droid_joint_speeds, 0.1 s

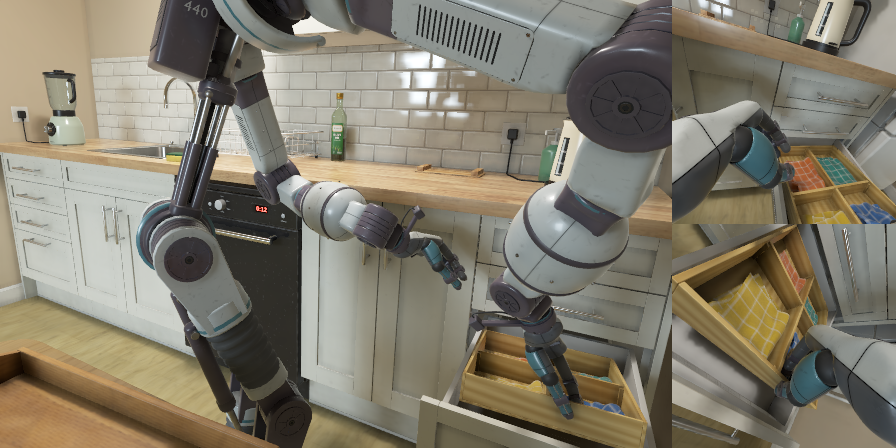R joints 71 61 -114 100 7 -50 49, 492 -454 603, -2 -61 -79, 83 43 -35, 1, tips 22 46 153, 29 66 155, 5 68 153. L joints 41 23 -84 109 150 80 -37, 498 -136 741, 46 -55 -70, -78 -62 -2, 21, tips 22 -37 154, 30 -78 155, 6 -79 154. Torso joints 522. Base. Camera -232 -866 1128, 46 85 -25, 88 -47 3

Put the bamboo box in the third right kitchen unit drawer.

[-0.08, -0.03, 0.04, -0.07, -0.13, 0.07, 0.11, 1.00, 0.000, 0.000, 0.000, 0.000, 0.000, 0.000, 0.000, 0.000, 0.000, 0.00, 0.00, 0.00, 0.00, 0.00, 0.00, 0.00, 0.82, 0.000, 0.000, 0.000, 0.000, 0.000, 0.000, 0.000, 0.000, 0.000, 0.000, 0.000, 0.000, 0.00]
